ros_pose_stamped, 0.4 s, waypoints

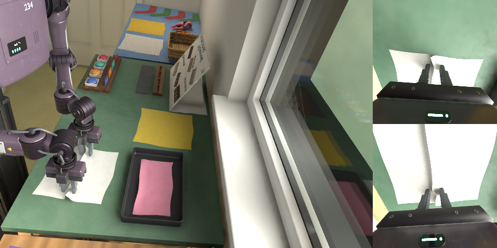R 312 -128 13, 0 0 -100, 98 22 0, 24. L 273 48 13, 0 -1 -100, 97 22 0, 24. Base. Camera 737 -670 846, -11 78 -61, 95 26 16
right_pose: {position: {x: 0.3123, y: -0.1278, z: 0.0131}, orientation: {x: 0.625, y: 0.781, z: 0.000, w: 0.001}}
right_gripper: {position: 0.0237}
left_pose: {position: {x: 0.2732, y: 0.0478, z: 0.0132}, orientation: {x: 0.623, y: 0.782, z: -0.001, w: 0.003}}
left_gripper: {position: 0.0242}
base: {forward: 0.0000, left: 0.0000, turn_left: 0.000}

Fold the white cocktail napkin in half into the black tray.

right_pose: {position: {x: 0.3122, y: -0.1280, z: 0.0107}, orientation: {x: 0.625, y: 0.781, z: -0.001, w: 0.000}}
right_gripper: {position: 0.0153}
left_pose: {position: {x: 0.2732, y: 0.0480, z: 0.0108}, orientation: {x: 0.626, y: 0.780, z: 0.001, w: -0.001}}
left_gripper: {position: 0.0157}
base: {forward: 0.0000, left: 0.0002, turn_left: 0.000}
